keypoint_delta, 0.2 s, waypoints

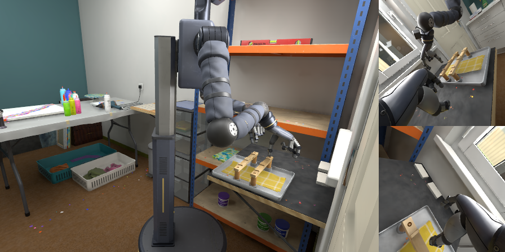R 417 367 823, 6 99 -11, 98 -8 -20, 83, tips 15 -3 124, 23 96 125, 6 96 126, -10 41 66, -21 40 58. L 365 392 1045, 4 90 -43, -8 44 90, 21, tips 15 -22 124, 15 -72 125, 7 -43 74, -10 -40 66, -21 -39 60. Base. Camera 482, 1 29 96, 100 -4 0

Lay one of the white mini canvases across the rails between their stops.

R520503502501500478514496511t500500500i500500500m500500500r500500500l500499501 L500500500500498496500502504t500500500i500500500m500500500r500500500l500500500 B500500500
